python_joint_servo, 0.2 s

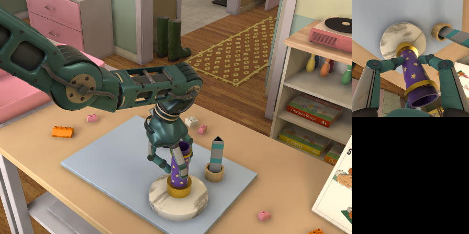R joints 35 36 43 16 -95 47, 450 -270 878, 3 -28 -96, 13 -95 28, 37, tips 0 -24 150, 24 14 151, -24 14 152. Torso joints 819. Camera -255 -464 1519, 80 23 -56, 30 -95 3
arm.servo_j([0.608, 0.622, 0.742, 0.284, -1.665, 0.816])
arm.gripper.move(0.037)
arm.move_thumb(0.000, -0.024, 0.150)
arm.move_index(0.024, 0.014, 0.151)
arm.move_middle(-0.024, 0.014, 0.152)
torso.move(0.819)

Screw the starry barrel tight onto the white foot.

arm.servo_j([0.615, 0.610, 0.762, 0.384, -1.506, 1.242])
arm.gripper.move(0.022)
arm.move_thumb(0.000, 0.003, 0.135)
arm.move_index(-0.013, -0.008, 0.125)
arm.move_middle(0.014, -0.008, 0.125)
